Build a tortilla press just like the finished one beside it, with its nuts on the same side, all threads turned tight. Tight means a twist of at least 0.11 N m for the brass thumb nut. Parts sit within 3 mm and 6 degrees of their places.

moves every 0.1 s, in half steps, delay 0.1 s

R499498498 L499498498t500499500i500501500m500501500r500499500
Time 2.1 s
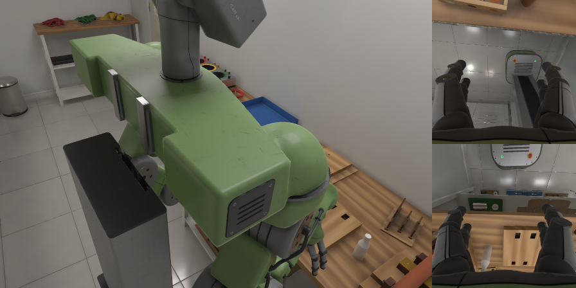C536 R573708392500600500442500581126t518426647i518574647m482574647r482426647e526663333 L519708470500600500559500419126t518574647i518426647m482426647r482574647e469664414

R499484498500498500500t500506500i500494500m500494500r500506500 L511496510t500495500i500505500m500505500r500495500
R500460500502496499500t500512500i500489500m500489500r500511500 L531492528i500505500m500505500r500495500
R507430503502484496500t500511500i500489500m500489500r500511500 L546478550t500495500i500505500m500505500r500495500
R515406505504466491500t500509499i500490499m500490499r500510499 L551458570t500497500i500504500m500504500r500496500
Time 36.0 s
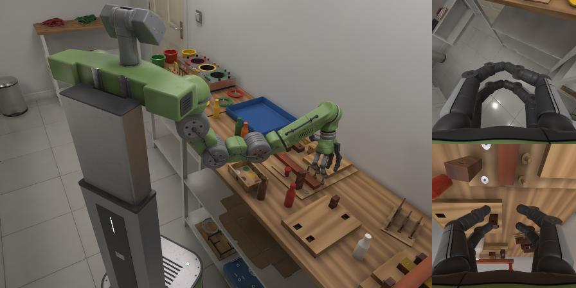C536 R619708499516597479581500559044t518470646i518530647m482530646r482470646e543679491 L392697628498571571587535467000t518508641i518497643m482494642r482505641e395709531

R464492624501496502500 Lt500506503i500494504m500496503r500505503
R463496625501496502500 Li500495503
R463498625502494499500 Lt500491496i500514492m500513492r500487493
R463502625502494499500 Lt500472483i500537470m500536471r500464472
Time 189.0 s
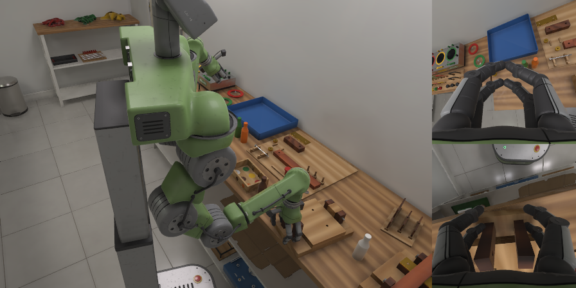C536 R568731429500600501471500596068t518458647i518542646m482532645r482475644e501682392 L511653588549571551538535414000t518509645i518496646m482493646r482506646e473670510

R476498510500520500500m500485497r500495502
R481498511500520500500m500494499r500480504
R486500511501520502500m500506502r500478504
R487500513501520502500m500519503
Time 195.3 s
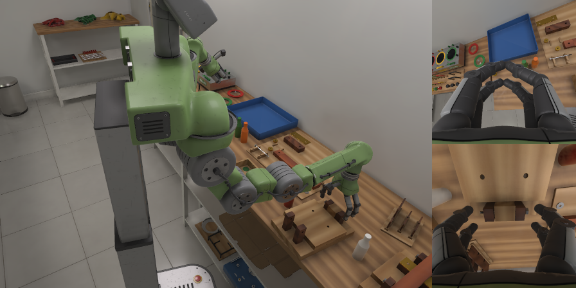C536 R623720451500600500455500589106t518439647i518561647m482561647r482439647e554660417 L510653588549571551538535414000t518509645i518496646m482493646r482506646e473670510

R499520498
R499516498
R498508497
R498502497
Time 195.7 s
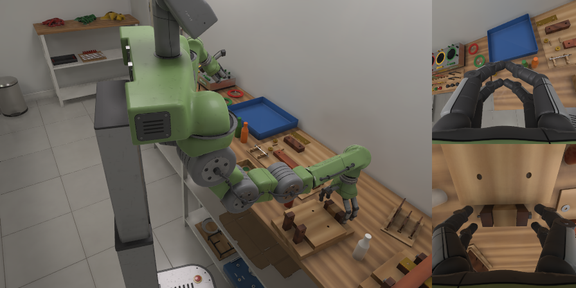C536 R624724451499600499455500589106t518439647i518561647m482561647r482439647e554661417 L510653588549571551538535414000t518509645i518496646m482493646r482506646e473670510

hold
Rt500503500i500497500m500497500r500503500 Lm500504498
Rt500509500i500492500m500491500r500508500
Rt500512500i500488500m500488500r500512500
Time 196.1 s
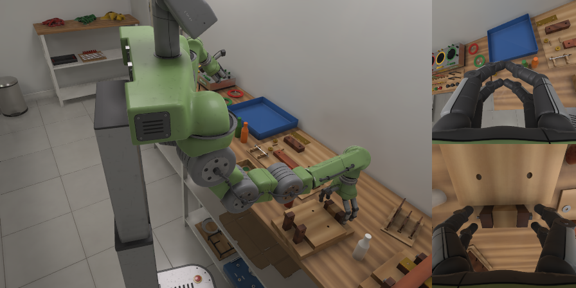C536 R624724451500600499455500589100t518442647i518558647m482558647r482442647e554661417 L510653588549571551538535414000t518509645i518496646m482493645r482506646e473670510

Rt500510500i500488500m500488500r500512500 Lm500504499
Rt500506500i500488500m500488500r500512500
Rt500504500i500495500m500495500r500505500
Rt500504500i500501500m500501500r500505500
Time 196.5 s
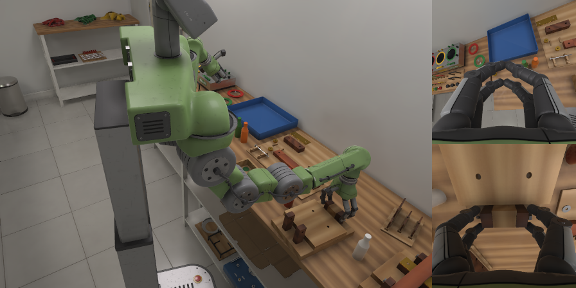C536 R623724451500600499455500589079t518452647i518547647m482547647r482454647e554661417 L510653588549571551538535414000t518509645i518496646m482493646r482506646e473670510

Rt500495500i500498500m500498500r500502500
Rt500515499i500468495m500469495r500530495
Rt500536492i500443480m500443480r500555480
Rt500551483i500431464m500432464r500567464
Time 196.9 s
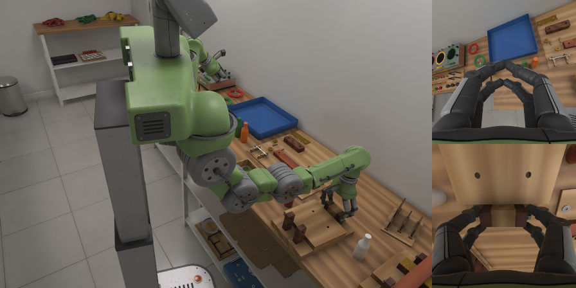C536 R624724451500600499455500589075t519452647i518543646m482530645r482475644e554661417 L510653588549571551538535414000t518509645i518496646m482493646r482506646e473670510

Ri500436468m500454477r500539481
Rt499507500i500501501m500535511r500462512
Ri500515503
Rt499503500i500517502r500461511
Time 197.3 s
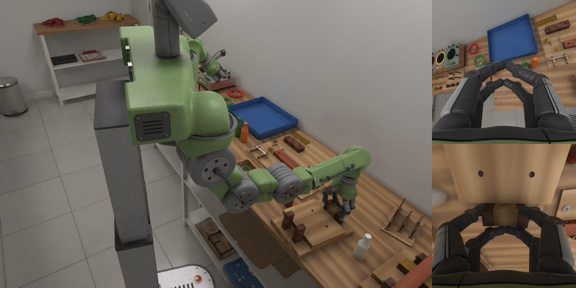C536 R624723450501600500454501589060t518459646i518535647m482514640r482482642e554661417 L510653587549571551538535414000t518509645i518496646m482493646r482506646e473670510

R497504502501500502500i500513500m500534506r500470504
R496504505t500500501i500511499m500537505r500491500
Rt500499500m500539504r500499500
Rm500539503r500503500
